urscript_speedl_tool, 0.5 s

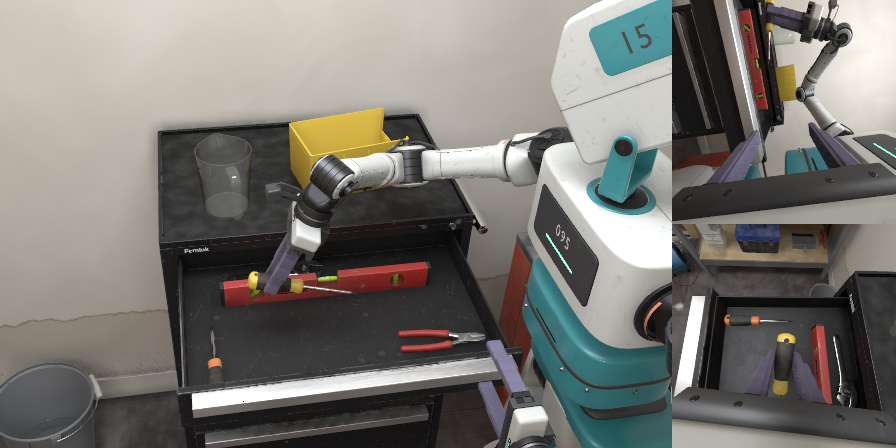R -92 979 1117, -42 91 -2, -3 1 100, 31. L 291 982 907, -18 1 98, 0 -100 1, 90. Camera 1123, 2 60 80, 100 -3 0

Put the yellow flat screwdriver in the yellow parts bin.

speedl(in_tool([0.016, 0.197, -0.127, -0.10, 0.08, -0.02]), a=5) # right
rq_move(255) # right
speedl(in_tool([0.000, 0.000, 0.000, 0.00, 0.00, 0.00]), a=5) # left
rq_move(76) # left
